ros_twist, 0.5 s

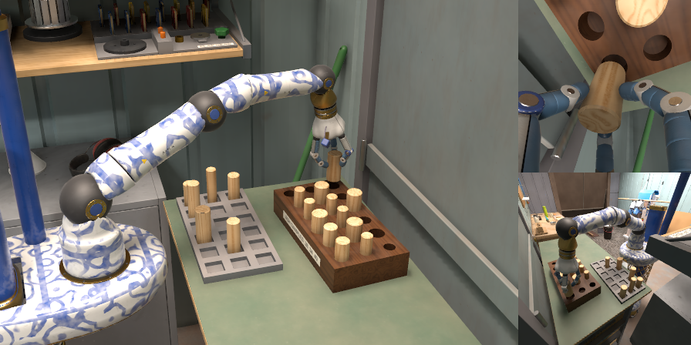R 740 139 152, 22 4 -97, -48 87 -7, 35, tips 0 -26 146, 22 12 146, -22 13 146. Base. Camera -35 -1300 989, 32 82 -48, 93 -36 0

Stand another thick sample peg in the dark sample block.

twist: {linear: {x: 0.001, y: 0.001, z: -0.014}, angular: {x: 0.01, y: -0.01, z: 0.01}}
gripper: {position: 0.021}
thumb: {thumb_x: 0.000, thumb_y: 0.000, thumb_z: 0.000}
index: {index_x: 0.000, index_y: 0.000, index_z: 0.000}
middle: {middle_x: 0.000, middle_y: 0.000, middle_z: 0.000}
cmd_vel: {linear: {x: 0.000, y: 0.000}, angular: {z: 0.000}}
